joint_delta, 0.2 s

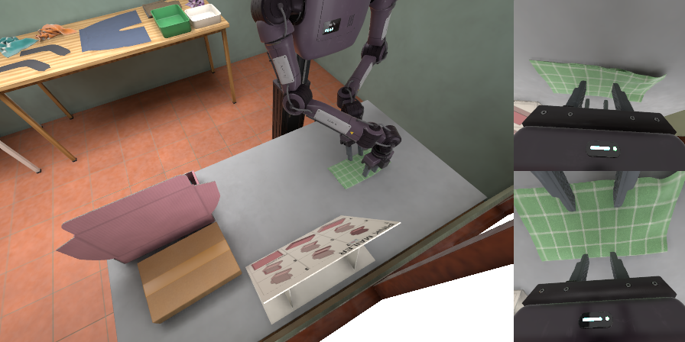R joints 21 -7 -35 61 -29 -79 63, 469 46 32, 5 0 -100, -2 100 0, 39. L joints -3 20 -61 99 42 -60 23, 374 45 39, 50 1 -87, -1 100 0, 48. Torso joints 859. Base. Camera 774 -606 885, -52 22 -83, 45 89 -4

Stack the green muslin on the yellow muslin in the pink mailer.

R504506481483517525503500 L495494505484488514508500
